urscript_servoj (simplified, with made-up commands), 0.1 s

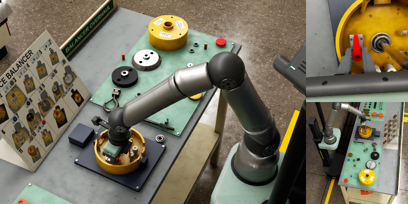R joints -43 20 -17 113 1 39 28, 476 215 988, 17 -1 -98, -2 -100 0, 17. Torso joints 525. Camera -28 951 2236, 29 -60 -74, -91 -42 -1
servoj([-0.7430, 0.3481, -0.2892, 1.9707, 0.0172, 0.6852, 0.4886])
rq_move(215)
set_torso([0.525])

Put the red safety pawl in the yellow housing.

servoj([-0.7415, 0.3532, -0.2877, 1.9732, 0.0190, 0.6778, 0.4880])
rq_move(255)
